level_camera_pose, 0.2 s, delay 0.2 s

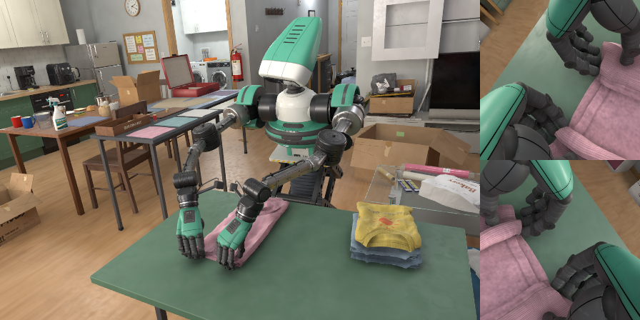R -172 611 894, 7 99 11, 4 11 -99, 26, tips 15 25 124, 21 67 125, 4 66 125, -12 65 122, -28 70 109. L -72 612 842, 7 99 12, 84 -12 52, 27, tips 15 -25 124, 21 -68 125, 4 -66 125, -12 -67 122, -27 -70 110. Base. Camera 628, -3 34 94, 100 9 0
R457653474507599511504511401026t500500500i500500500m500500500r500500500l500500500 L482653460507599512584488552027t500500500i500500500m500500500r500500500l500500500 B500500500

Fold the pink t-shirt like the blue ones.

R457653475509599514504514401014t500504500i500492500m500492500r500490500l501490500 L483653462508598515584485552016t500496500i500506500m500507500r500509500l500510500
